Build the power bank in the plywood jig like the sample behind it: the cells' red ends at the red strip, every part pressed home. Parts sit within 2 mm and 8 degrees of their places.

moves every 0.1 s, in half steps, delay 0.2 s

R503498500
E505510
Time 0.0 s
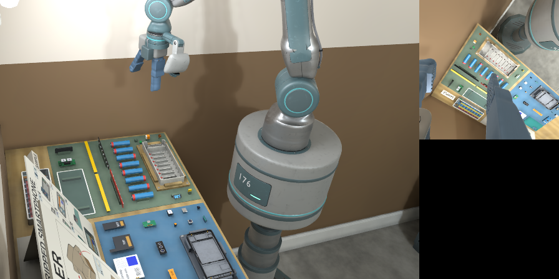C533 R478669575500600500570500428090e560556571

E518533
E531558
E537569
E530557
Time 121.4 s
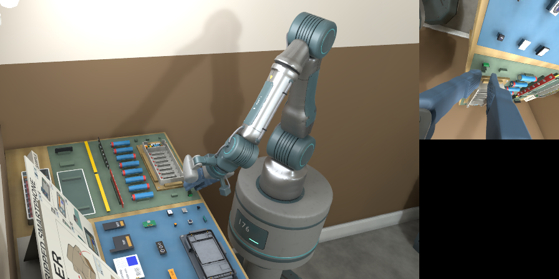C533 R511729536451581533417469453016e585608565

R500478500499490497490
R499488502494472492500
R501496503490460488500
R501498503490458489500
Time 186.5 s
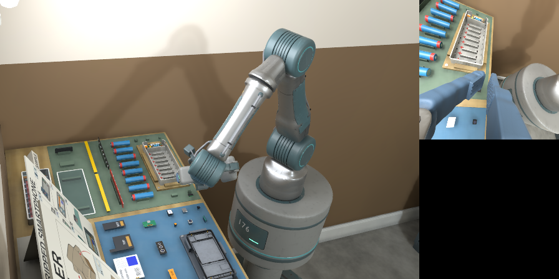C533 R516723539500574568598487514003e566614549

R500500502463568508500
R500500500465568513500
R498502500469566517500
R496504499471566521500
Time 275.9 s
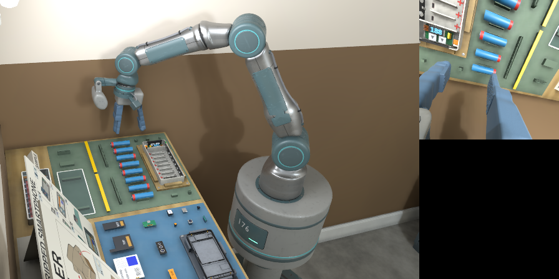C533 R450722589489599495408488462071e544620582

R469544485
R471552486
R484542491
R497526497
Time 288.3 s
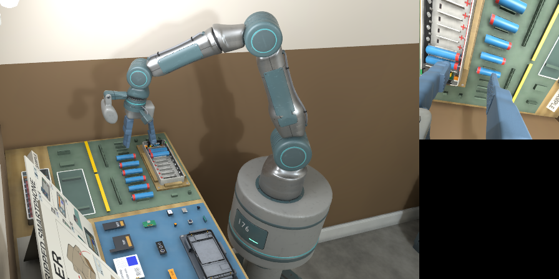C533 R460722571489599495408488462071e553616576

hold
hold
hold
hold
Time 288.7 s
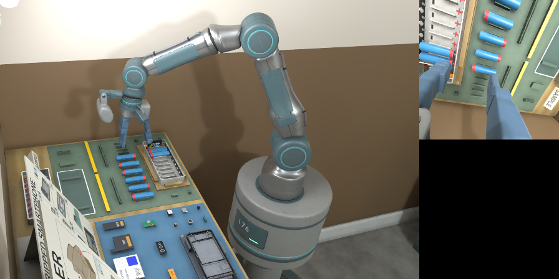C533 R457722571489599495408488462071e551617575

R484520491
R469544485
R471554486
R485544494
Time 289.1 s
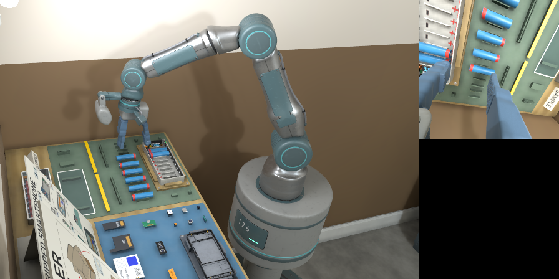C533 R455725570489599495408488462071e549617575

R496526498
R500512500
R503504499
R504500500
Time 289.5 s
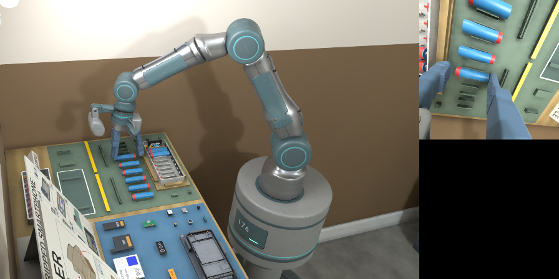C533 R451733568489599495408488462071e541622574

hold
hold
R502496501499500502489
hold
hold
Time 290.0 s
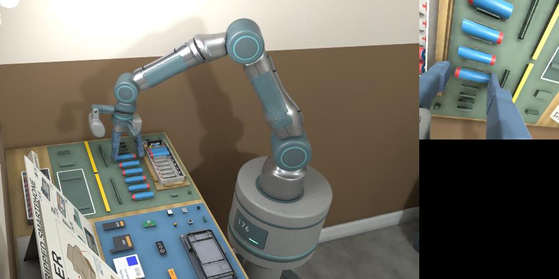C533 R452734568489599495408488462071e541622574

hold
hold
hold
R503494499500500500496
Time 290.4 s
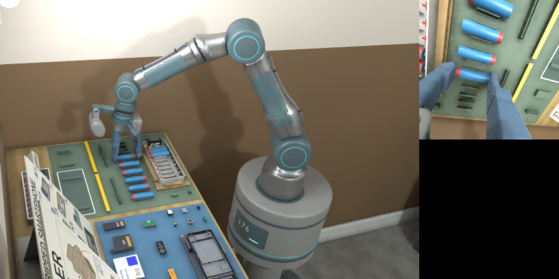C533 R452734568488599495408487462063e542622575

R503488499
R502462501
R504440502500496500500
R514452502500478500500
R525480502500456500500
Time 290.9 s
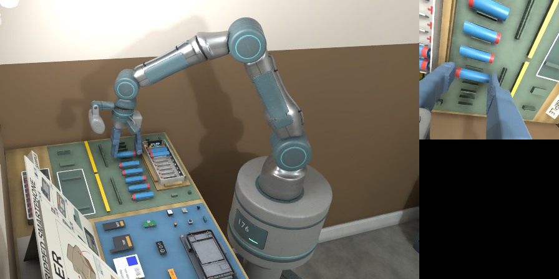C533 R451729568488599495408487462063e543621575

R535492502500432500500
R543492503500418500500
R547490503500412500500
R546490505502412499500
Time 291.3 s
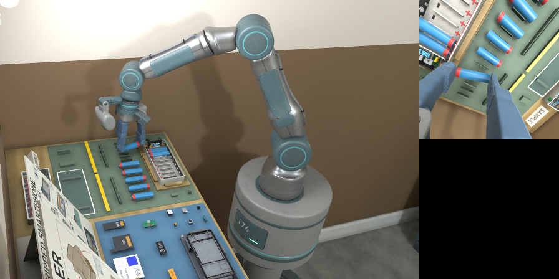C533 R458724569491599490436487425063e549617576

R545492505502412499500
R547494505500410500500
R548496506500410500500
R546496506500412500500
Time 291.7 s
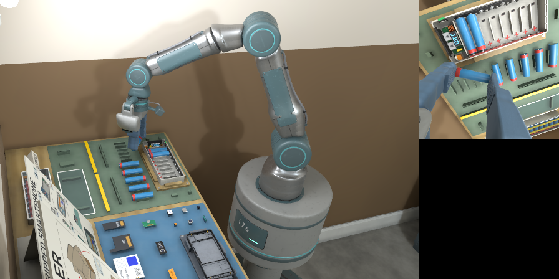C533 R466723570498599488488488402063e552616577

R546496506500412498500
R546496507501410498500
R547498508502410501500
R547498507502412501500
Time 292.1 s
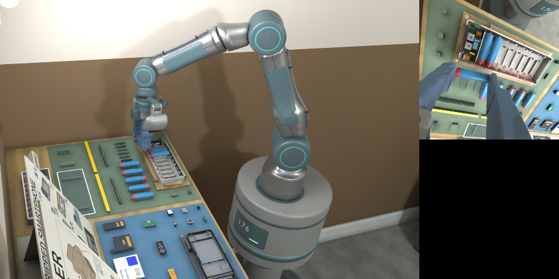C533 R477723571507599489558487420063e557614577

R547500507501412499500
R545502508502410499500
R544504508500410500500
R544502508500414500500
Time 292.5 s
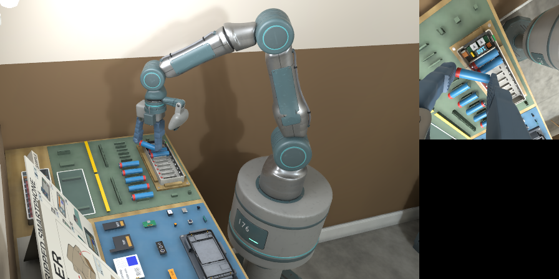C533 R487723573511599496596488473063e562612576

R537502506500428500500
R528502503500446500500
R520500504502462500500
R516498502500474500500
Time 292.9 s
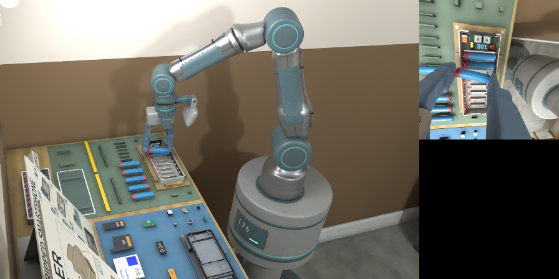C533 R493724574512599502597488522063e567611575

R508498501500486500500
hold
hold
hold
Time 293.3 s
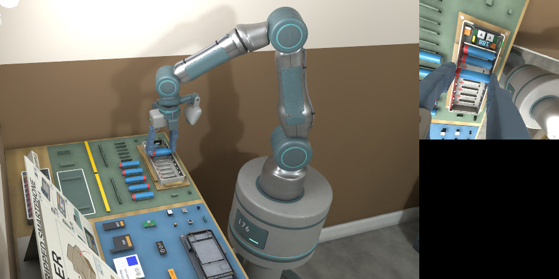C533 R496725575511599504592488538063e569610575

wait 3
R504508502498500504500
R506518502498500506500
R506518502498500506500
R504512502
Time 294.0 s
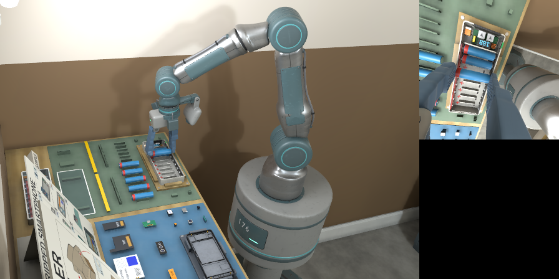C533 R496726575510599504592489538063e569610575

hold
R503500499500500500510
R503498499500500500508
hold
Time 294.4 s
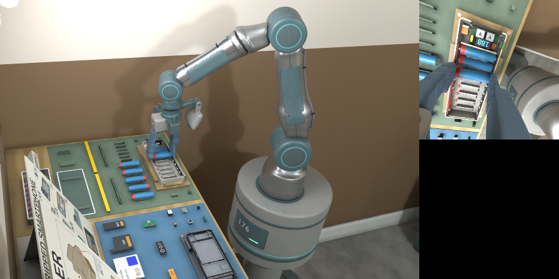C533 R496729575508600503592491538063e569610575

hold
hold
hold
hold
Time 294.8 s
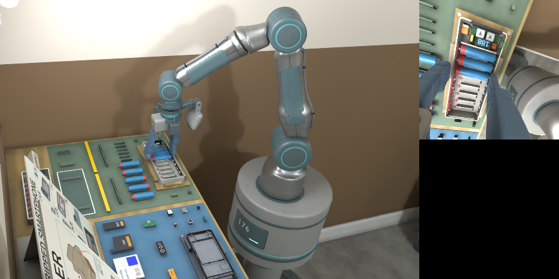C533 R496729575508600503592491538071e569610575

hold
R503484499
R498472499
R483476493
R463486485501500498500
R440490477
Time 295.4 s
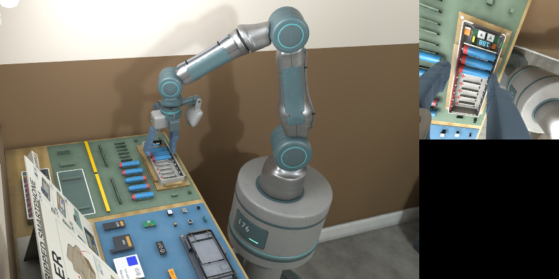C533 R495725575508600503592491538071e569610575

R429488473501500498500
R425486471501500498500
R427484472
R439488475500500500500
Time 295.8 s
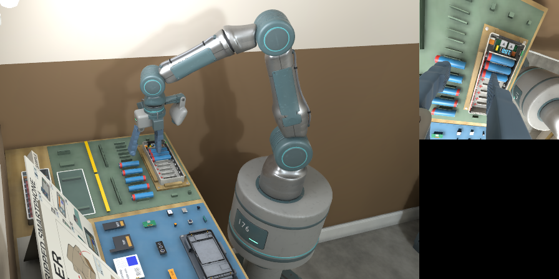C533 R482724570510599504592489538071e560613574

R454490481
R470492488500500500500
R482494492
R491496496
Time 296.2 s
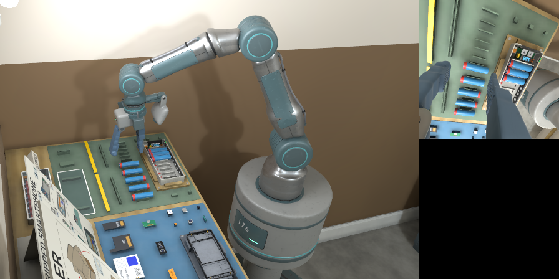C533 R469721565511599504592488538071e548618571

hold
hold
hold
hold
R514522504
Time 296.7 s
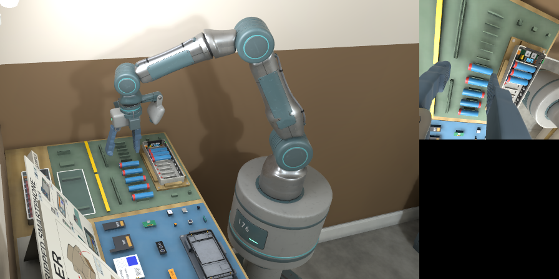C533 R467721564511599504592488538071e547619571

R525546508
R525552508
R516542504
R506528500
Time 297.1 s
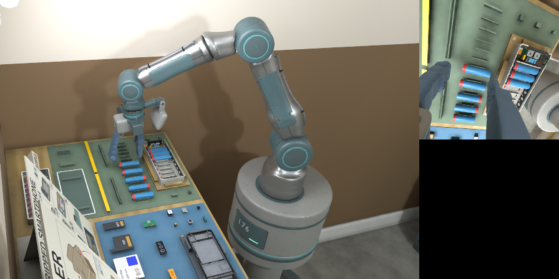C533 R470729565511599504592488538071e546619571

R504514502
R502504501
hold
hold
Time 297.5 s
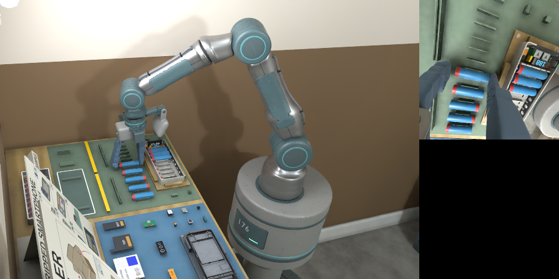C533 R471734566511599504592488538071e545620571

R503496499500500500489
hold
hold
hold
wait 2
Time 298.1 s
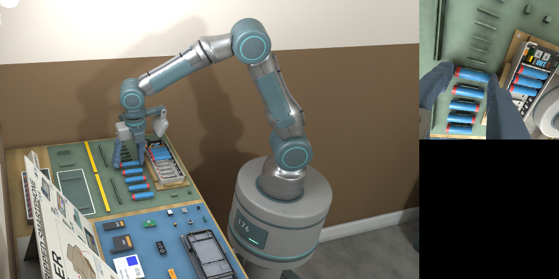C533 R471734565511599504592488538064e545620571

R504498502500500500496
hold
hold
R503494499
R503488499
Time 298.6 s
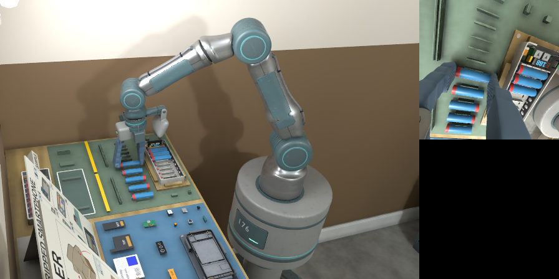C533 R471734566511599504592488538063e545620571

R502462501
R506440500
R523450503
R539476505
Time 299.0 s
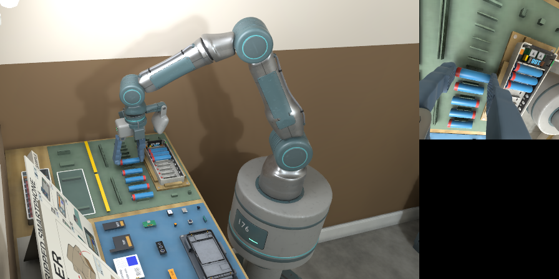C533 R471729566511599504592488538063e546619571

R555490508
R569492511
R575494512
R573498511
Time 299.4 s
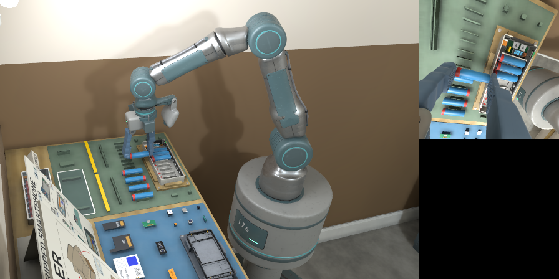C533 R480724567511599504592488538063e555615572

R562500508
R547502507
R533502505
R524500504
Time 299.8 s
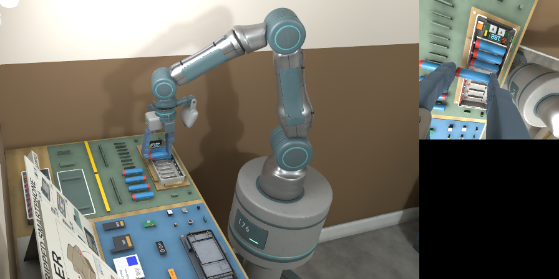C533 R494724569511599504592489538063e567611574

R514498502
hold
hold
hold
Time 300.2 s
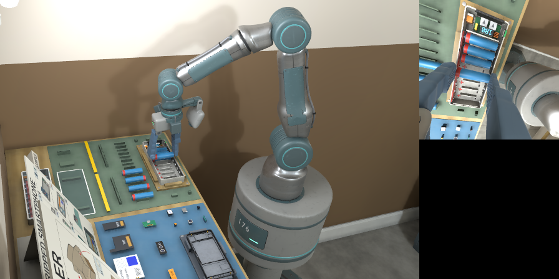C533 R498725570511599504592488538063e571610574

hold
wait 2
R504510500500500504500
R504520500499500508500
R504520500
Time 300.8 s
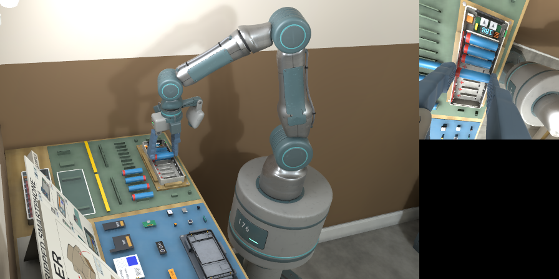C533 R498725570511599504592488538063e571610574

R504512502
R502506501
R502500501500500500510
R503498499500500500508
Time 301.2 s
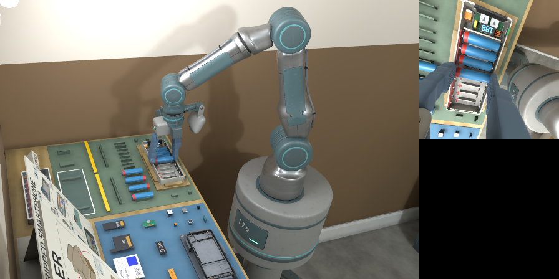C533 R498729570508600504592491538063e571610574

hold
hold
hold
hold
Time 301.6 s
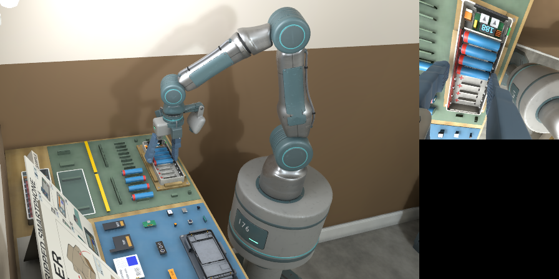C533 R498729570508600504592491538071e570610574

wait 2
R504484502
R500472500
R485476489
R464486478
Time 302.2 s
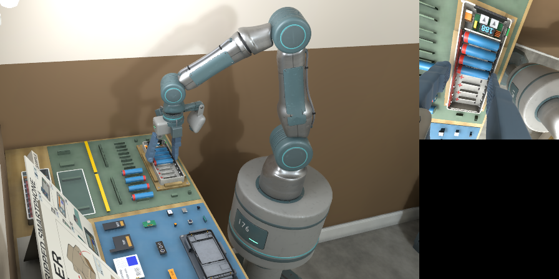C533 R498727570508600504592491538071e571610574

R444488468501500498500
R433486464
R430486460501502498500
R432486461501502498500
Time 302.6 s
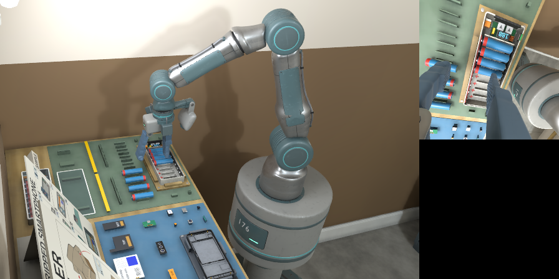C533 R489724565509600504592490538071e566611573

R443488466
R456490476500500500500
R472492484
R481494488
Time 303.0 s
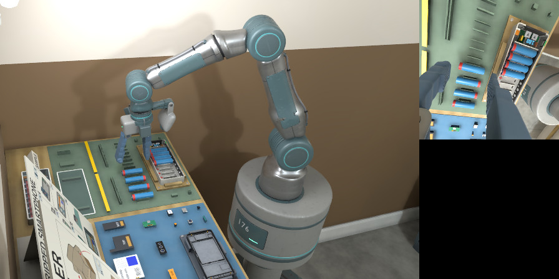C533 R474722556511599505592488537071e552617568

hold
R501496498
hold
hold
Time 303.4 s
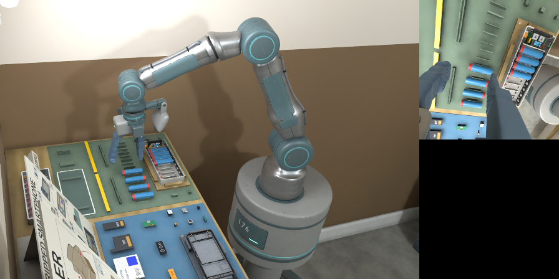C533 R471721555511599505592488537071e549618568

hold
R513524505
R524548510500498500500
R523552507
R514542503
